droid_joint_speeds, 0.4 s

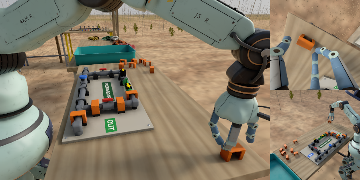R joints 41 52 58 7 63 155, 475 -432 882, 0 0 -100, -94 33 0, 50, tips 0 -79 147, 8 5 147, -8 5 147. Torso joints 251. Base. Camera 106 -597 1197, 44 79 -43, 87 -49 -1

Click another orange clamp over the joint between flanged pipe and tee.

[-0.02, 0.12, -0.06, -0.02, -0.05, 0.03, 0.65, 0.000, 0.000, 0.000, 0.000, 0.000, 0.000, 0.000, 0.000, 0.000, 0.000, 0.000, 0.000, 0.000]
